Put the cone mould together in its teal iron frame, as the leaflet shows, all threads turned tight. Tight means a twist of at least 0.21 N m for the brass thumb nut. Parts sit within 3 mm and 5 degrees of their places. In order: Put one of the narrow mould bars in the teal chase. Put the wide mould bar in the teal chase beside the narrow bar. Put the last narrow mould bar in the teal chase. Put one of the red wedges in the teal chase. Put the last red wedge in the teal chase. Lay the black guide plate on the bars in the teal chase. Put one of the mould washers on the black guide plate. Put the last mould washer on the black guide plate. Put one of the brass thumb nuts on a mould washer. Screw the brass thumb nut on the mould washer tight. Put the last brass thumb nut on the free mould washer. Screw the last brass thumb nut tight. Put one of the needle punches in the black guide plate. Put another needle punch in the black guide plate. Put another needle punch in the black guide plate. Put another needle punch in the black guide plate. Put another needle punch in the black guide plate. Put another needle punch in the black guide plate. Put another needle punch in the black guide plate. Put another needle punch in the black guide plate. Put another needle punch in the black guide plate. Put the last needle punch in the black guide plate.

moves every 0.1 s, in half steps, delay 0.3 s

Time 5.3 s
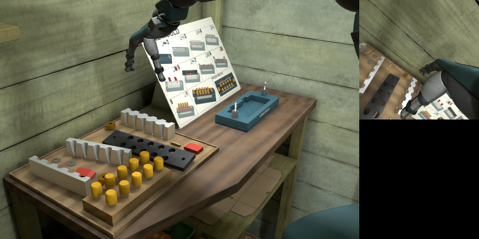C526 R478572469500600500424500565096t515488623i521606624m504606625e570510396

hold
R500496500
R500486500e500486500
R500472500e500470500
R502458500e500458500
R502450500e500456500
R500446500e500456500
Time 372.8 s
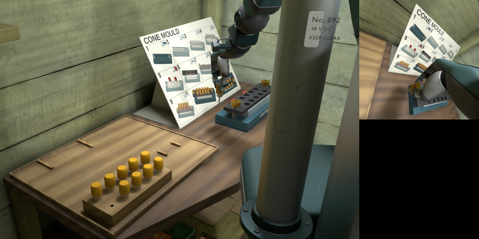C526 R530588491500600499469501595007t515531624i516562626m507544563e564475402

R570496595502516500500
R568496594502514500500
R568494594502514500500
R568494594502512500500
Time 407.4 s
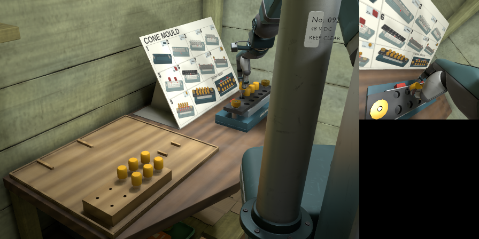C526 R551599521500600500486500599008t515530624i516562625m507545563e568491425

R500514500
hold
hold
hold
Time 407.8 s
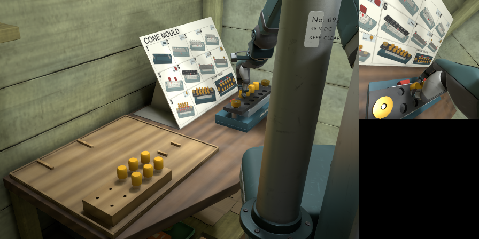C526 R551606521500600500486500599008t515530624i516562625m507545563e568494428

Rt502510497i501491497
Rt500503499i500497499
Rt500499500i500501500
Rt500497500i500503500
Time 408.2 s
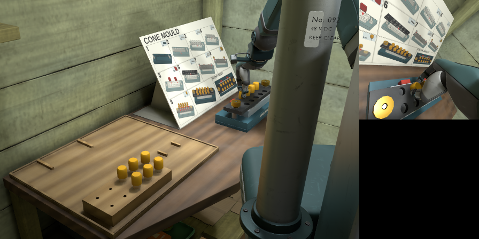C526 R551606521500600500486500599008t515531624i516562625m507545563e568494428

Rt500497500
hold
Ri500502500m500499502
Rt500499500m500499506
hold
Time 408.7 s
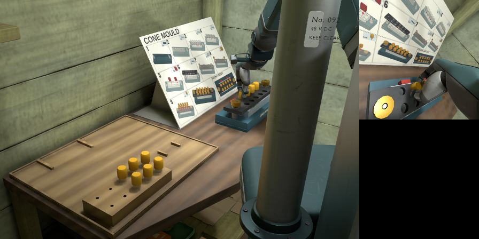C526 R551606521500600500486500599012t515528624i515566625m507545563e568494428

Rm500500506
Rm500500505
Rm499500505
Rm499500502
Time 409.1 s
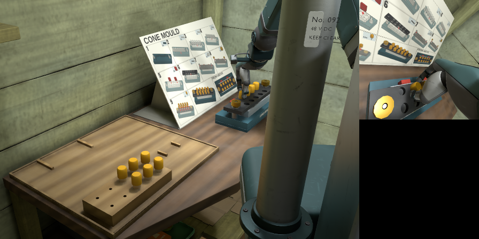C526 R551606521500600500486500599014t515527624i515568625m507543569e568494428

R500488500t500498500i499501500m500500502
R500466500
R491452487500498500500i500501500
R476454463500494500500
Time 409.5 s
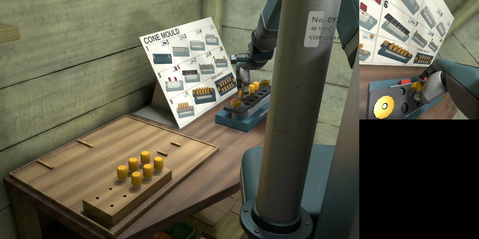C526 R551606521500600500486500599014t515527624i515568625m506543573e568494428

R461468441500490500500
R447488421498488500500
R439502411498486500500
R435506409498484500500
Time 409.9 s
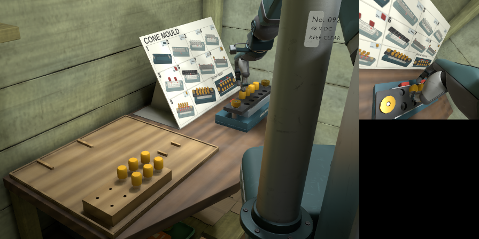C526 R548597516500600501484499599016t515525624i515569625m507543574e568489423

R435506409500482500500
R436508407500482500500
R434508406498482500500
R434508406498480500500
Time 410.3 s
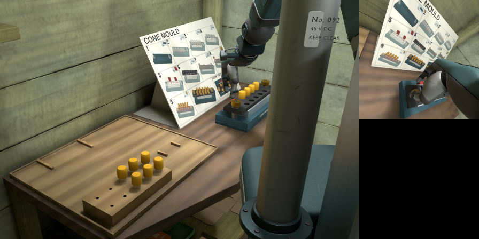C526 R536597498500600500473500596016t515525624i515569625m507543574e564482413

R434506408498480500500
R432508406498478501500
R436506413498478501500
R458504443
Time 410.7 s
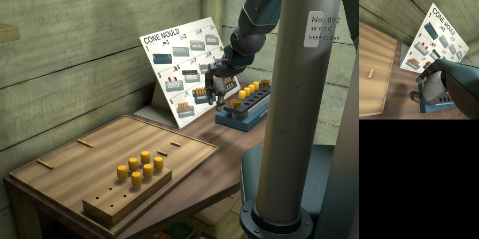C526 R524599478500600501459500591016t515525624i515569625m507543574e561477404

R481502477
R493500496500498500500
hold
R498500500500500500500
